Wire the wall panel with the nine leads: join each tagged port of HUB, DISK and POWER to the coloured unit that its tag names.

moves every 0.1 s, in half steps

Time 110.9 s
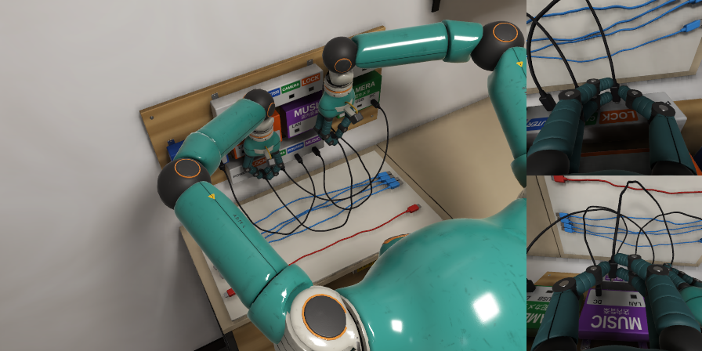C546 R528680454496599510415502447005t500486644i512508646m488509646e605624445 L484708455495600508403497476005t500513645i512491647m488491647e455638383

L485494523507498501500t500476487i500520490m500521489
hold
L491498513503498501500
L496502506500500500500
L502504499498502501500e503492501
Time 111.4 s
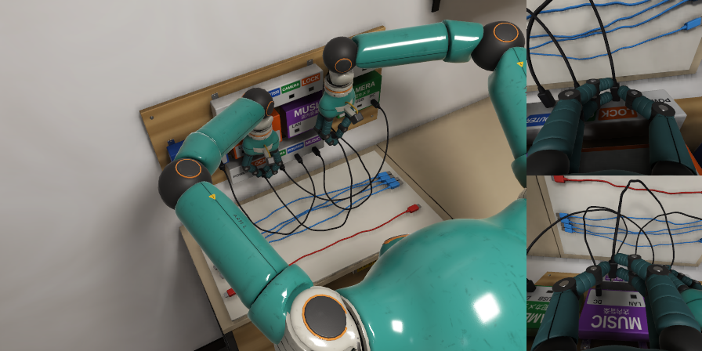C546 R528680454496599510415502447005t500486644i512508646m488509646e605623445 L484708456495600509403498475005t500513644i512491646m488491647e455639383

Re502498499 L503504496498502501500
L505504497
hold
L504502498t500478489i500518492m500519491
Lt500476487i500520490m500521489
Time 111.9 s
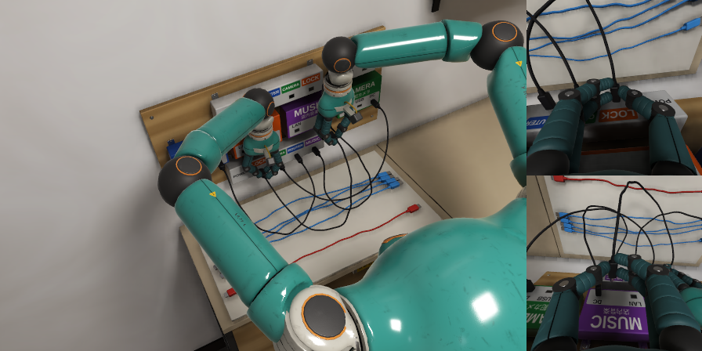C546 R528680454496599509415502447005t500486644i512508646m488509646e605623445 L484708456495600508403497476005t500513644i512491646m488491647e456637383

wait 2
L502502499t500480490i500516492m500517492
Lt500492496i500504497m500505496
L499500498t500503500i500494500m500494499
Lt500506501i500491501m500491500
L503490492i500491501m500491501
L507478483t500505502m500494501
L512468465500498500500t500502500i500498500m500498500
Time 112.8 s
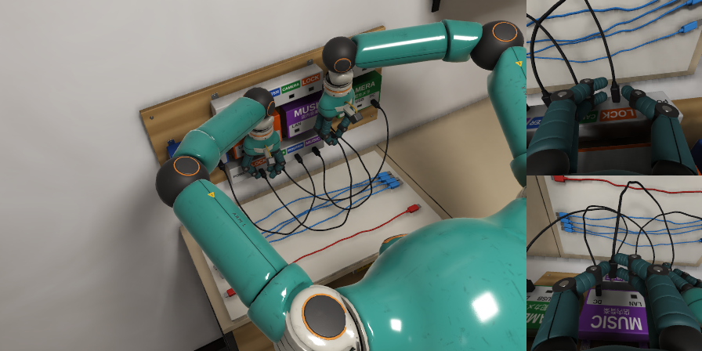C546 R528680454496599509415502447005t500486644i512508646m488509646e605623445 L484707454495600508403497476019t500519645i512483647m488483647e455636382

L518468442499494498500
L507472429497486495500t500499500
L489478429498474492500
L478482437497466490500
L472484444496464488500e466482445
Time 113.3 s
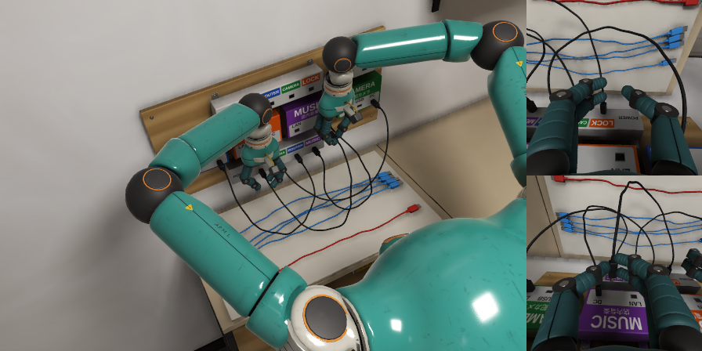C546 R528680454496599509415502447005t500486644i512508646m488509646e605623445 L485699438498600507407501463020t500519646i512482647m488482646e445630370

L471486447496464488500
L474486448497464490500
L474488448495464489500
L472488449496464488500
R487502496 L471496447496464488500
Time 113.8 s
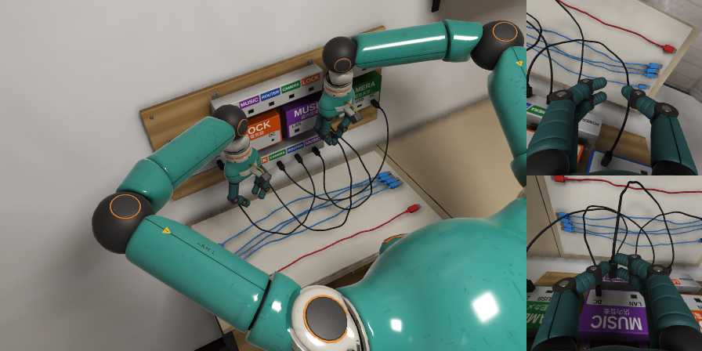C546 R528680454496599509415502447005t500486644i512508646m488509646e605623445 L477695423507600505428509431020t500519646i512482647m488482646e437628354

R469504487 L474504448497464490500
R441510476 L473514451497462490500
R416512470e419504485 L472522453496462488500
R399516472e403508477 L472528453496464488500
R396516480e400512469 L473528455497464490500
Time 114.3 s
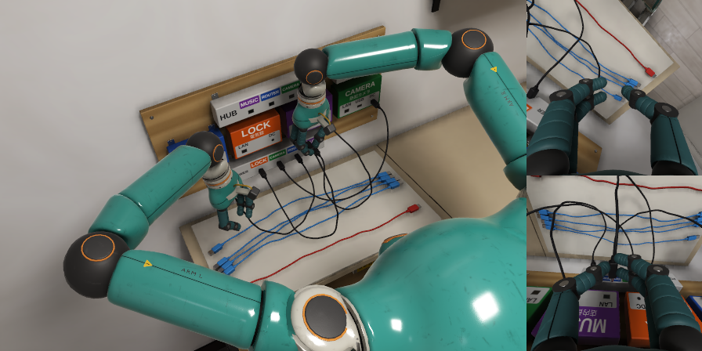C546 R510683448496600509415502447005t500486644i512508646m488509646e588624442 L470699409515599506457512411020t500519646i512482647m488482646e431631337

R411514502 L475528454497464490500
R432506525 L476524456497464490500
R460506531 L480522465496472493500
R482504522 L487516478497482495500
R495500512 L495506489
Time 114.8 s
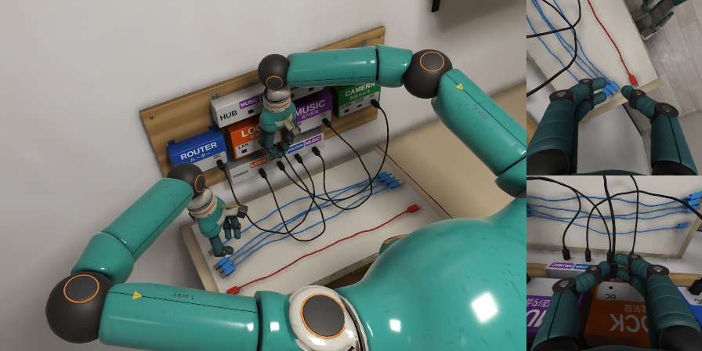C546 R494685452496600509415502447005t500486644i512508646m488509646e571630436 L464705399520597509485512402020t500519646i512482647m488482646e428634324

R500500504 L498502496499498498500e502492495
L500500500500500500500e503492501
hold
hold
R499498503
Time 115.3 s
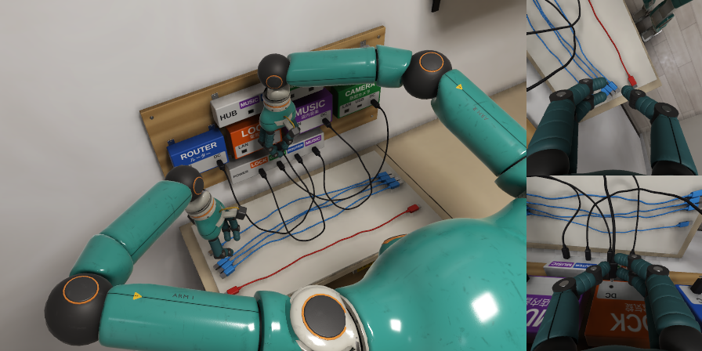C546 R494686453496599509415502447005t500486644i512508646m488509646e571630436 L464706399521597509486512402020t500519646i512482647m488482646e428633324

R497502508 L500500500
R494504514500502500500
R492504515
R493502513
R496500511
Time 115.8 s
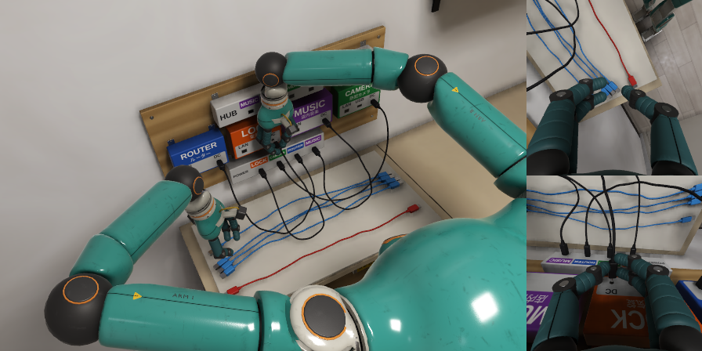C546 R493686456496599509415502448005t500486644i512508646m488509646e569632435 L464706399521597509486512402020t500519646i512482647m488482646e428633324

R497500513501502502500
R497500513
R497500517503502501500
R495498522
R497498526503502501500
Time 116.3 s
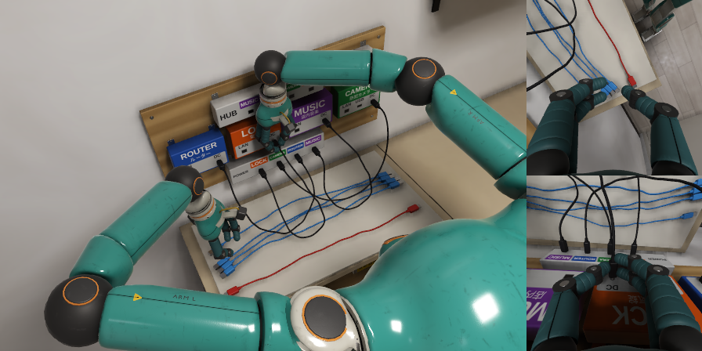C546 R492686458496599510414501448005t500487644i512508646m488510646e567633435 L464706398521597509486513402020t500519646i512482647m488482646e428633324

R498498528504502503500
R499500530
R500500518
R500502509503502501500
R500502500500500500500
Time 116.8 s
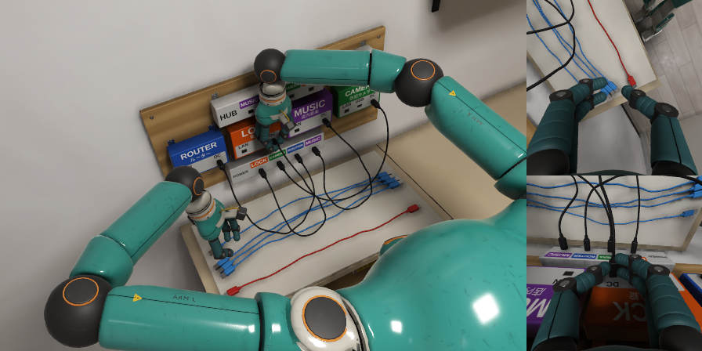C546 R492686459495599510414501448005t500487644i512508646m488510646e567633435 L464706398521597509486513402020t500519646i512482647m488482646e428633324

R499502494499498498500
R499502494499498498500
R499500494
hold
hold
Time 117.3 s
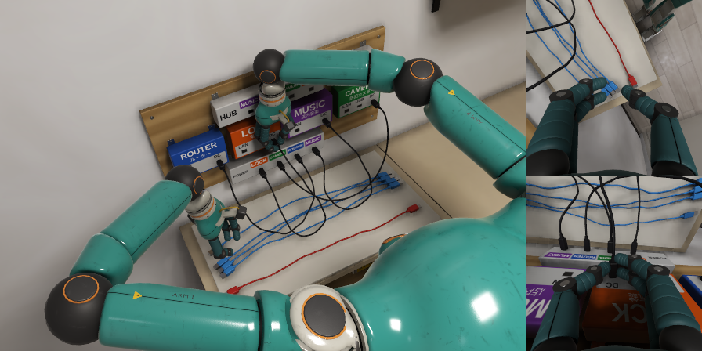C546 R492686459496599509415501448005t500487644i512508646m488510646e567633435 L464706399521597509486512402020t500519646i512482647m488482646e428633324

hold
R501500497t500521489i500482491m500481491 L491502487499492498500
R499500498t500513494i500491495m500490495 L483504470500484496500
R499498498t500501500i500503499m500502499 L477516458498474492500
R499496498t500494501i500509500m500508500 L474530457497466490500
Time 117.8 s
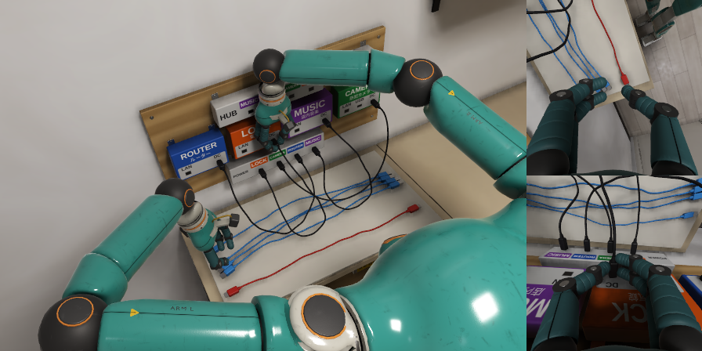C546 R492686459496599509415501448008t500486644i512511646m488512646e567633434 L460708393523597512501512401020t500519646i512482647m488482646e428634316

R504486491t500494501i500510500m500508500 L480548465497464490500
R510474479t500494501i500509501m500507500e516476501 L489560479497464490500
R526470462500502500500t500497501i500504501m500503501e536464509 L496564488497464490500
R542474450498506501500t500499500i500500501m500501500e553460516 L502566495497464490500
R567486460495516503500t500501500i500499500 L504564498497466490500
